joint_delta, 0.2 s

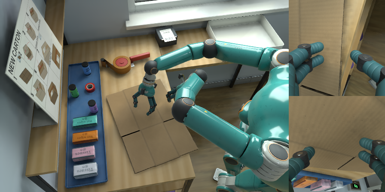R joints 100 32 -73 56 103 -63 -128, 628 31 54, 3 46 -89, -98 20 7, 70, tips 0 -44 146, 12 43 146, -12 43 146. L joints 118 18 -97 90 -112 75 -34, 500 -100 47, 44 5 -90, -66 -65 -36, 41, tips 0 30 146, 12 -29 147, -12 -29 147. Torso joints 410. Base. Camera 322 666 1144, 25 -53 -81, -92 -40 -2

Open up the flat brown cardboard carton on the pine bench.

R480479500475488517485501t500500500i500500500m500500500 L486502491490487485494499t500500500i500500500m500500500 B500500500
